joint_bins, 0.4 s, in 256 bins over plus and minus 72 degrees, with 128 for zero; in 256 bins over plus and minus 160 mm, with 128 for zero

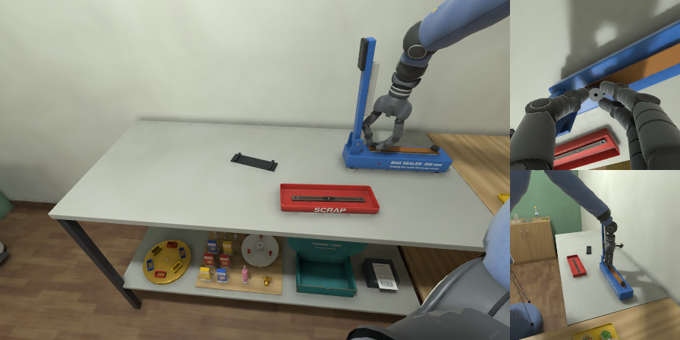R joints -21 134 -20 102 -33 33 -90, 603 -746 100, 3 5 -100, -87 -50 -5, 16, tips 0 -21 177, 15 17 178, -15 17 178. Torso joints 566. Camera 131 -44 591, 69 -32 -65, -42 -91 0

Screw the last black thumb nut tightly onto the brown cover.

130 122 134 127 116 126 170 0 128 137 125 128 121 126 128 121 125 128
